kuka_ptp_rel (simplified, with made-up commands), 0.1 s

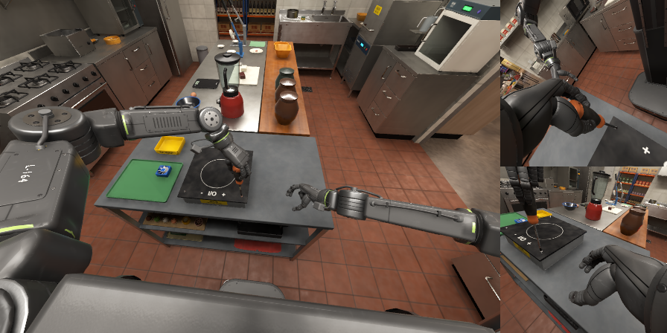R joints 68 63 -107 122 26 -24 90, 418 -116 173, -13 51 -85, 97 25 1, 44, tips 12 11 104, 20 67 105, 5 68 105, -8 34 55, -18 33 50. L joints 90 39 -105 95 125 -60 -73, 458 83 257, 0 0 -100, 42 91 0, 24, tips 12 -19 104, 19 -55 105, 6 -58 105, -9 -36 47, -18 -35 43. Torso joints 918. Base. Head 6 52. Camera 130 7 721, 62 6 -78, 10 -99 0

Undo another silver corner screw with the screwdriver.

R: GRIP(44.3)
L: PTP_REL {A1 -0.16, A2 -0.11, A3 0.13, A4 -0.28, A5 0.13, A6 -0.17, A7 -0.30}
L: GRIP(9.2)
